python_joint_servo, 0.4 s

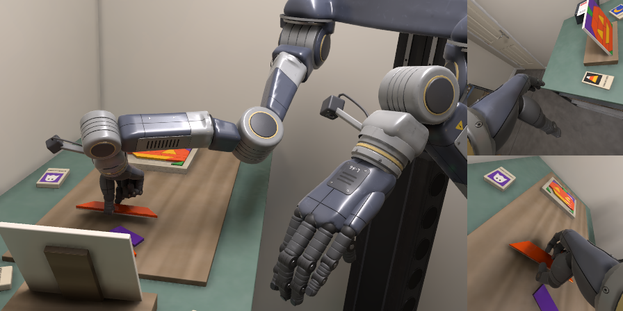R joints -24 61 57 47 -81 -107 114, 531 -273 33, 0 0 -100, -69 -72 0, 14, tips 18 26 107, 18 66 108, 6 44 68, -10 40 61, -21 40 55. L joints 52 55 -49 105 40 -98 20, 517 278 198, 0 0 -100, -100 0 0, 96, tips 15 12 123, 21 -106 124, 4 -106 125, -13 -107 122, -28 -104 102. Torso joints 622. Base. Camera 911 596 517, -58 -73 -35, -80 60 7
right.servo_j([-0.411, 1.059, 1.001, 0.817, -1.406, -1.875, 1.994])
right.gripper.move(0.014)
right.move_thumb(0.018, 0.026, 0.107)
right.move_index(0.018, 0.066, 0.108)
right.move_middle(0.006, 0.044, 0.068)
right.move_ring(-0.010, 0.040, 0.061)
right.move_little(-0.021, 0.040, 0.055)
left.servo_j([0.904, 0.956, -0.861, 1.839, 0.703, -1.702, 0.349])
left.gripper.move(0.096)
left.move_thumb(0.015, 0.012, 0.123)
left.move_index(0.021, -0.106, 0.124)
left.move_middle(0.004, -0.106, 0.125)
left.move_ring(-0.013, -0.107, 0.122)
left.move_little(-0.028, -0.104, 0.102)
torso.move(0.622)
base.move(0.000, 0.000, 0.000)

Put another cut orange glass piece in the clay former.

right.servo_j([-0.579, 0.886, 0.978, 1.282, -1.377, -1.735, 1.397])
right.gripper.move(0.000)
right.move_thumb(0.018, 0.037, 0.103)
right.move_index(0.020, 0.056, 0.103)
right.move_middle(0.006, 0.044, 0.064)
right.move_ring(-0.010, 0.041, 0.058)
right.move_little(-0.021, 0.041, 0.052)
left.servo_j([0.903, 0.958, -0.860, 1.840, 0.704, -1.704, 0.350])
